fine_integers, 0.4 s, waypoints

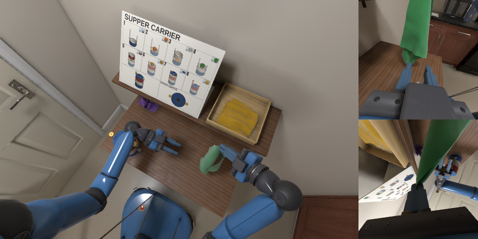R 506 -129 432, 36 78 -51, -82 1 -57, 2. L 472 44 219, 13 -93 -34, -99 -13 0, 31. Base. Camera 293 -52 1037, 36 17 -92, 47 -88 2
50629,-12941,43205,-16965,12605,2533,180,47202,4377,21927,15718,-13766,11077,3058,0,0,0

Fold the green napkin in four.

50070,-12599,43124,-17045,12166,2868,302,47394,4229,21571,15332,-13961,10820,3058,12,0,0
